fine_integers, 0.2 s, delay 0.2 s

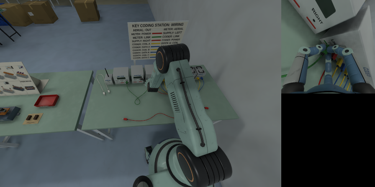R 634 -2 51, 77 -11 -63, 17 -91 37, 7, tips 0 -15 146, 4 2 142, -13 8 146. Base. Head -11 56. Camera 39 196 767, 54 -11 -83, -19 -98 0
63421,-175,5101,25761,4629,11866,742,0,-1534,14573,401,220,14159,-1273,831,14585,0,0,0,-1962,9828

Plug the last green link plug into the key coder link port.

64131,-286,5058,25683,4625,11965,1284,-100,888,13064,-1488,-851,12580,1410,-1341,12226,8,0,1,-1959,9828
